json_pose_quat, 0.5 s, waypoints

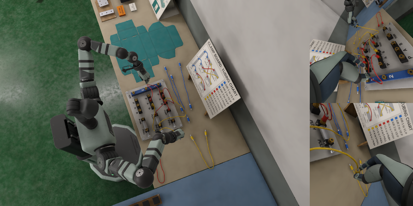R 502 -193 943, 6 -16 -99, 95 32 0, 2, tips 12 30 105, 13 51 106, 5 38 54, -9 36 48. L 421 227 988, -1 0 -100, -45 89 0, 13, tips 12 -22 104, 13 -57 106, 6 -37 62, -8 -34 55. Base. Camera 317 -449 2408, 8 33 -94, 94 -33 -4
{"right": {"position": [0.502, -0.193, 0.943], "rotation": [0.070, 0.582, 0.809, -0.050], "gripper": 0.002, "thumb": [0.012, 0.030, 0.105], "index": [0.013, 0.051, 0.106], "middle": [0.005, 0.038, 0.054], "ring": [-0.009, 0.036, 0.048]}, "left": {"position": [0.421, 0.227, 0.988], "rotation": [0.004, 0.233, -0.972, -0.001], "gripper": 0.013, "thumb": [0.012, -0.022, 0.104], "index": [0.013, -0.057, 0.106], "middle": [0.006, -0.037, 0.062], "ring": [-0.008, -0.034, 0.055]}, "base": [0.000, 0.000, 0.000]}

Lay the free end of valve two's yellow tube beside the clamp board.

{"right": {"position": [0.513, -0.125, 0.962], "rotation": [-0.180, 0.552, 0.801, 0.146], "gripper": 0.000, "thumb": [0.013, 0.039, 0.102], "index": [0.014, 0.043, 0.104], "middle": [0.005, 0.037, 0.054]}, "left": {"position": [0.421, 0.228, 0.987], "rotation": [0.004, 0.232, -0.973, 0.001], "index": [0.013, -0.058, 0.105], "middle": [0.005, -0.037, 0.062]}}
